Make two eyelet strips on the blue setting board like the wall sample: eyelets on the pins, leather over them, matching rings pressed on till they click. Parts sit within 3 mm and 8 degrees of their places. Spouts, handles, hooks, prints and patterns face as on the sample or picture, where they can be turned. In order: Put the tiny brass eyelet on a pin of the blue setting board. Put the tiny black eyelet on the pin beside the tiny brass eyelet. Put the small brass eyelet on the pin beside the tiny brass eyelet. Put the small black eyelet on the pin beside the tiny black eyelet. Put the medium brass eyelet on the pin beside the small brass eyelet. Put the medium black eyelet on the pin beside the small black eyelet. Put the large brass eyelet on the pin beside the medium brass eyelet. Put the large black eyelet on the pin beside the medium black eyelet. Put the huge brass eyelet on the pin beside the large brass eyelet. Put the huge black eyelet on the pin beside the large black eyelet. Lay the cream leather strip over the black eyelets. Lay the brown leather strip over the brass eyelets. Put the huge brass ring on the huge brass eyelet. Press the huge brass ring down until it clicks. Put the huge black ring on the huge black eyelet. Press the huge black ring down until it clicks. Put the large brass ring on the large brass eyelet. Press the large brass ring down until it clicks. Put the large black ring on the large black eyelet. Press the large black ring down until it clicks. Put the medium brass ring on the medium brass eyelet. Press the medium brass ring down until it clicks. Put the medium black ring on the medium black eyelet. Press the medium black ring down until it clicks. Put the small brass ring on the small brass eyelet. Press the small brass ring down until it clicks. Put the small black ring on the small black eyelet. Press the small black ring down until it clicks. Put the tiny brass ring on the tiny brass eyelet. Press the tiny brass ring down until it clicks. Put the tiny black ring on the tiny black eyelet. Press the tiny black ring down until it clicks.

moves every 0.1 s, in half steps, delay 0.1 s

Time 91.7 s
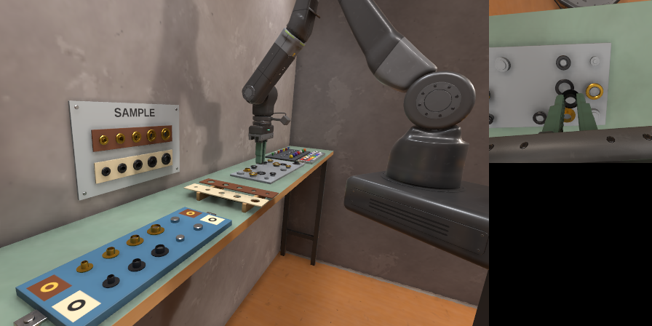C512 R517549470500600501454501411017e548412431

R461498378
R461498378
R461500378
R461498378
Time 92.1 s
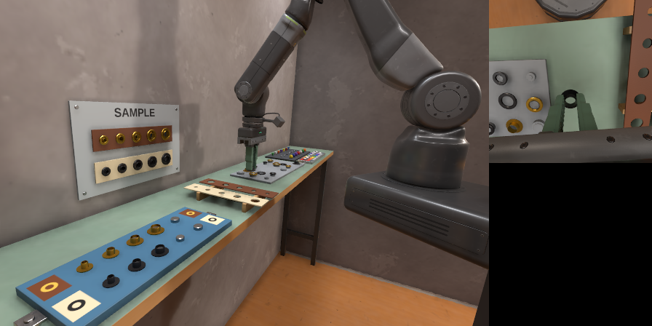C512 R509549444500600501454501411017e543410415

R459498378
R460498380
R460500380
R459500378
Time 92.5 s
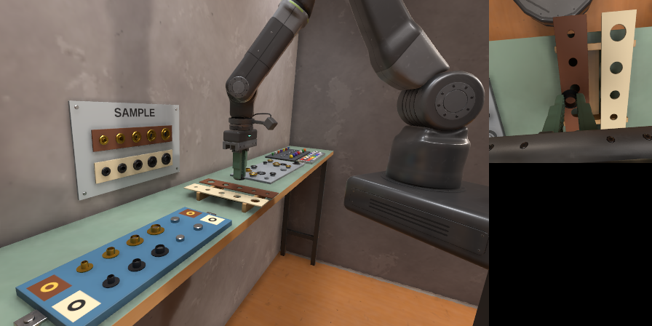C512 R500549417500600501454501411017e540409398

R461500378
R461498378
R459498378
R457498379
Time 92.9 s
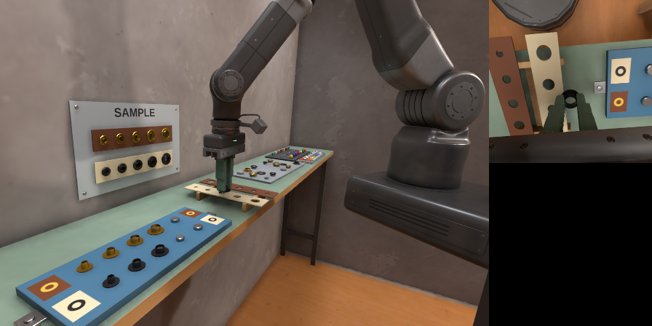C512 R491549391500600501454501411017e538411382

R460500380
R460500382
R465504391
R469510409
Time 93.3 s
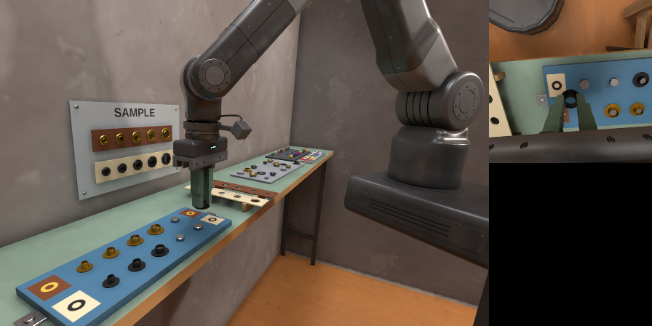C512 R482550365500600501454501411016e537416367

R479518437
R490524470
R497522490
hold
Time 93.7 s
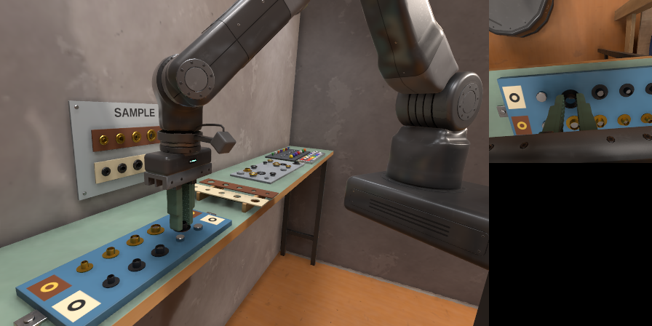C512 R477553351500600501454501411016e534422359

hold
hold
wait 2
R501500504
R502500506
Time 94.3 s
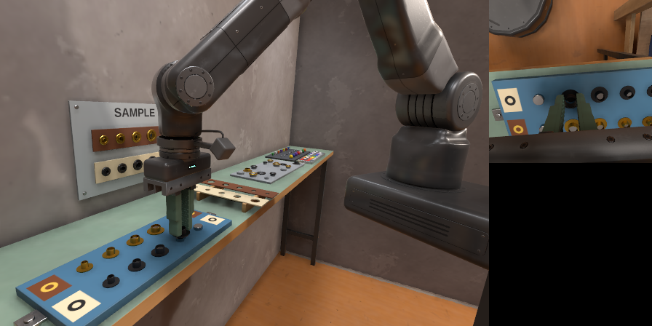C512 R477555350500600500454500411016e534423359

hold
hold
hold
R500504500
R498510501
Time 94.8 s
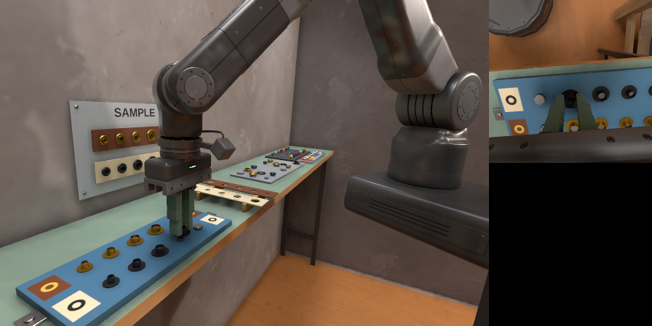C512 R477555351500600500454500411016e533423359

R498512501
R500512500
R502508501
R502506501
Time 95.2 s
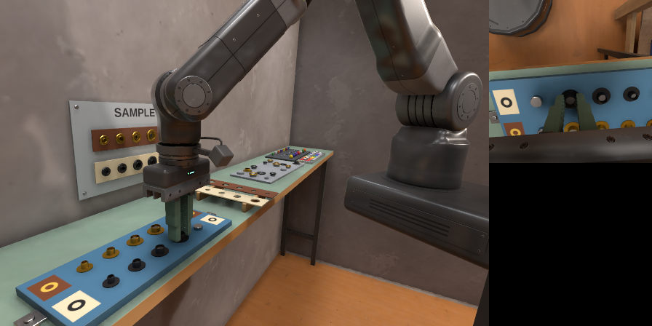C512 R477558351500600500454500411016e532424358

hold
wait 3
R501500502500500500516
hold
hold
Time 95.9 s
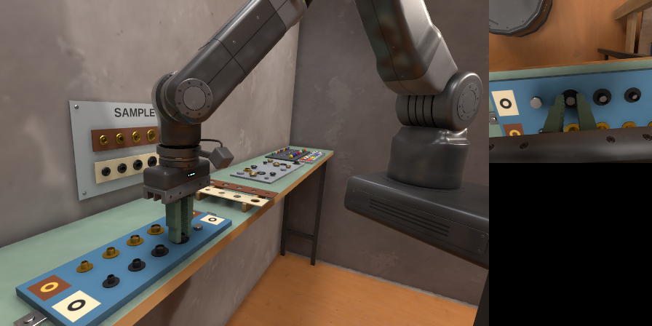C512 R477558351500600500454500411016e532425358

hold
hold
R502498499
R502490499
R502478501
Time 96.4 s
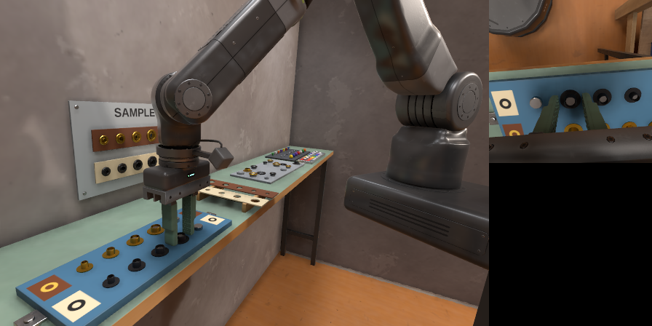C512 R477558351500600500454500411032e532425358

R505466517
R512460544
R519464578
R526480603
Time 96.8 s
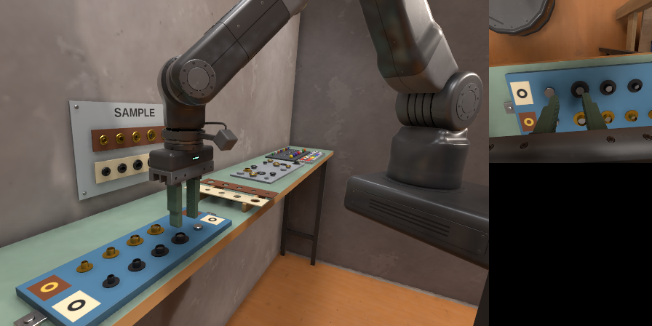C512 R478551357500600500454500411032e535420362

R527492617
R528498621
R530498620
R530498620
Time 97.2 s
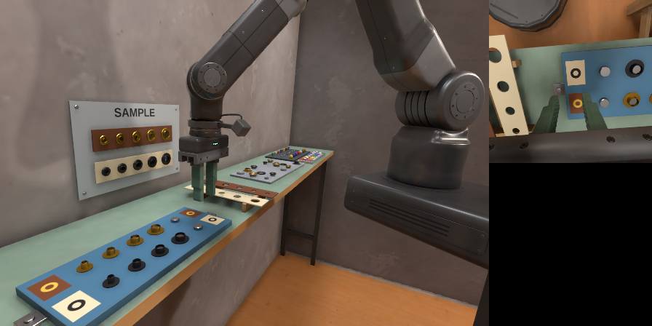C512 R484549382500600500454500411032e536414375

R530498620
R530500620
R530500620
R530498620
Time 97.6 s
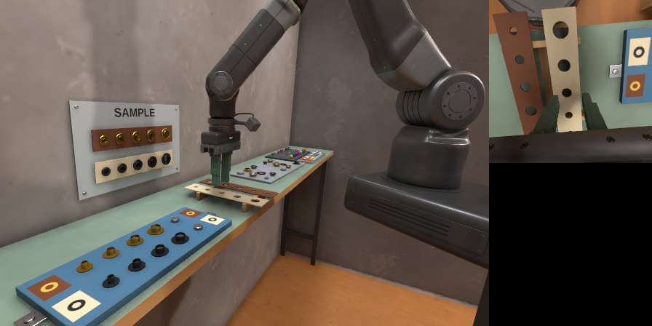C512 R490549407500600500454500411032e536412390

R530498620
R528498621
R528500621
R530500618
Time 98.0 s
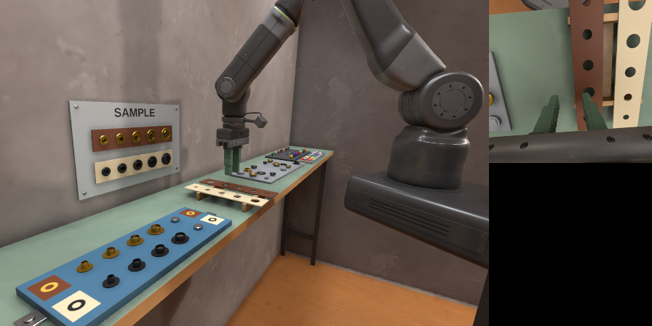C512 R496549433500600500454500411032e538412406

R530498618
R530498618
R530498618
R529500616
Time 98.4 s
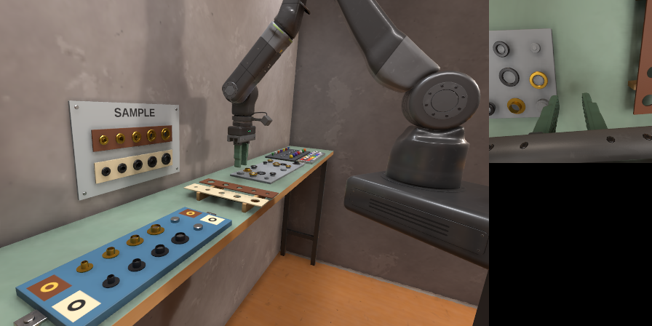C512 R502549459500600500454500411032e540414422

R528504604
R523510587
R516516558
R508522529
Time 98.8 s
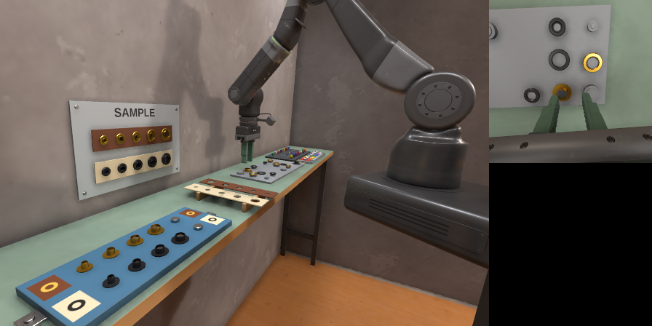C512 R507551480500600500454500411032e543418436

R504520507
hold
R502500499
hold
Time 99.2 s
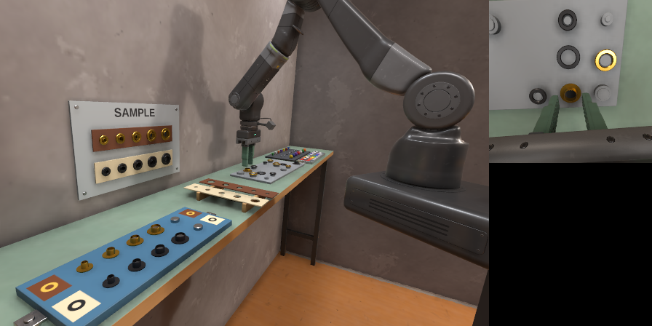C512 R508554482500600500454500411032e542421439

hold
hold
hold
R501498498
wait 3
R504506499
R506514498
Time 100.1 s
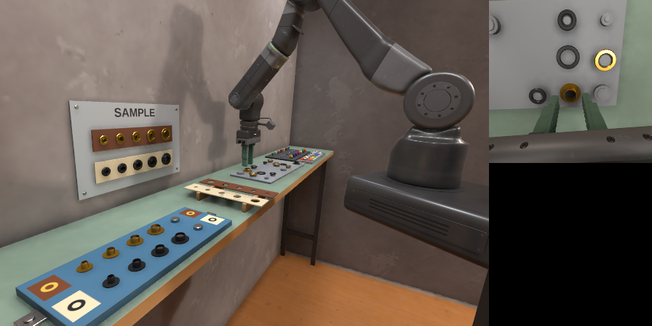C512 R507554482500600500454500411032e541421439

R504518499
R502516499
R502510499
R502506499
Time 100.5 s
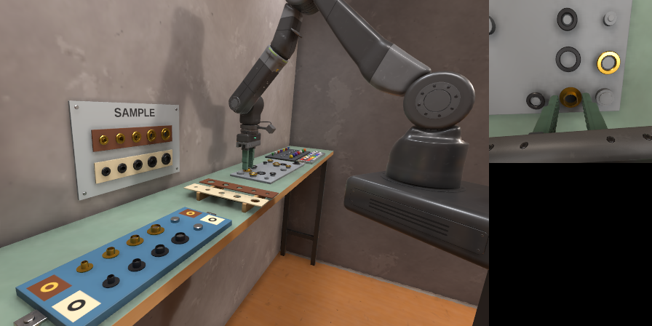C512 R508558482500600500454500411032e540423440

hold
hold
hold
R502498499500500500468
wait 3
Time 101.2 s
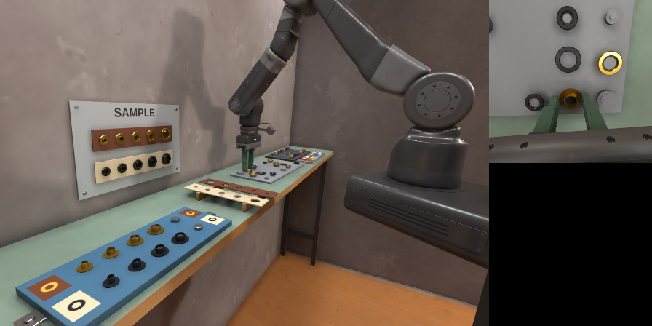C512 R508559482500600500454500411032e540424440

hold
hold
R504492499
R503478497
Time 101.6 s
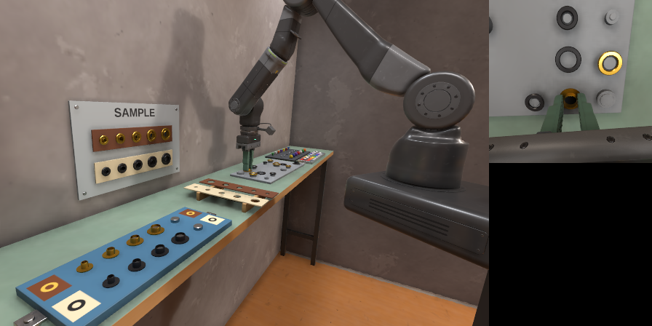C512 R508559482500600500454500411020e540424440

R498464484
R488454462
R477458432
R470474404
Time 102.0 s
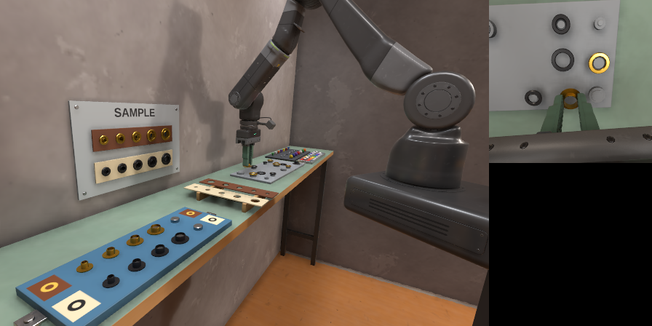C512 R507553479500600500454500411020e542419436

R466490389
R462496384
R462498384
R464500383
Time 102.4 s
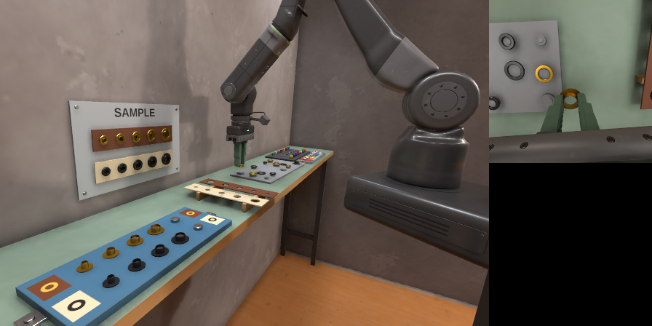C512 R499549456500600501454501411020e539415421

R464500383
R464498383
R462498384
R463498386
